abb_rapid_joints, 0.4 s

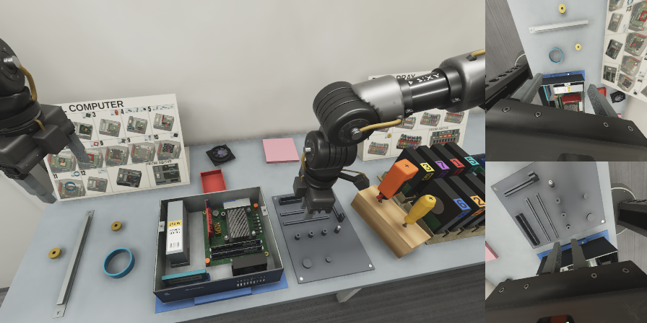R joints 103 26 -113 121 -69 2 95, 434 -179 136, -1 1 -100, -100 2 1, 20. L joints 135 44 -122 125 -73 26 -117, 430 310 307, 0 0 -100, 97 -23 0, 87. Torso joints 779. Base. Head -3 47. Camera 130 -5 648, 68 -3 -73, -5 -100 0
T_ROB_R: MoveAbsJ [102.6,25.8,-112.8,121.5,-69.0,1.7,95.0], vmax, fine, tool0;
T_ROB_R: g_MoveTo 19.8;
T_ROB_L: MoveAbsJ [134.7,44.2,-121.7,125.2,-73.4,25.9,-117.3], vmax, fine, tool0;
T_ROB_L: g_MoveTo 87.3;
Set_torso [778.6];
Set_base [0.0,0.0,0.0];
Set_head [-2.9,47.0];

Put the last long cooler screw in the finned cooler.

T_ROB_R: MoveAbsJ [99.6,39.2,-118.6,120.4,-66.7,-4.6,85.1], vmax, fine, tool0;
T_ROB_L: MoveAbsJ [134.6,44.2,-121.8,125.2,-73.4,25.8,-117.3], vmax, fine, tool0;
Set_torso [779.7];
Set_head [-2.8,47.0];
